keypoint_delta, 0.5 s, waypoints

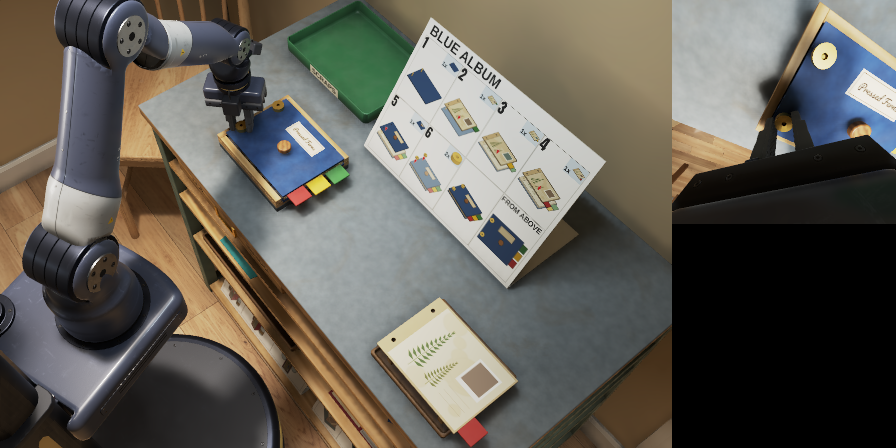R -200 1132 955, 0 100 1, 99 0 -14, 23. Base. Camera 1196, -1 84 53, 100 1 0

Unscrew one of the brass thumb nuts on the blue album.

R500500500527499466473499534 B500500500
